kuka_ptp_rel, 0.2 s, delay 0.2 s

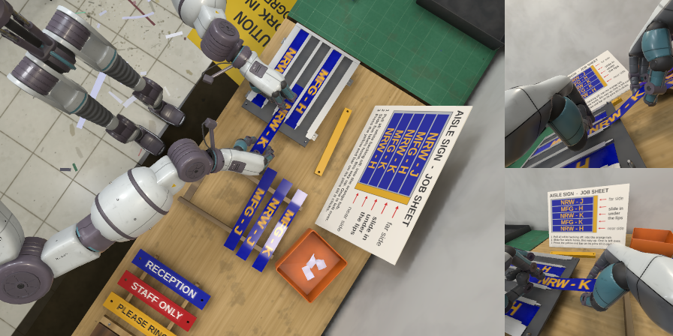R joints 58 34 -78 109 22 -51 96, 611 109 73, 0 58 -82, 100 1 0, 15, tips 21 33 154, 23 83 155, 9 54 93. L joints 1 36 -16 124 -17 -42 51, 602 246 87, 60 -1 -80, -80 -1 -60, 0, tips 29 -54 100, 27 -55 152, 8 -54 93. Torso joints 563. Base. Camera 670 -19 1041, -4 6 -100, 83 55 0

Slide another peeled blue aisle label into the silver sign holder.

R: PTP_REL {A1 -0.04, A2 0.16, A3 0.02, A4 0.04, A5 0.05, A6 0.17, A7 -0.01}
R: GRIP(15.0)
L: PTP_REL {A1 0.15, A2 -0.20, A3 -0.19, A4 -0.04, A5 -0.14, A6 -0.17, A7 -0.14}
